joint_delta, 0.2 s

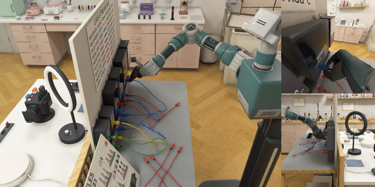R joints 109 53 -125 100 -134 85 -18, 627 -373 178, 60 -10 -79, -10 -99 5, 6, tips 15 31 124, 16 60 125, 7 45 63, -10 43 56, -22 42 51. Torso joints 732. Base. Camera 576 896 972, 0 -81 -58, -100 3 -3

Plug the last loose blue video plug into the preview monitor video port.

R496491503488506501500494t507535484i507466482m500500500r500500500l500500500 B500500500
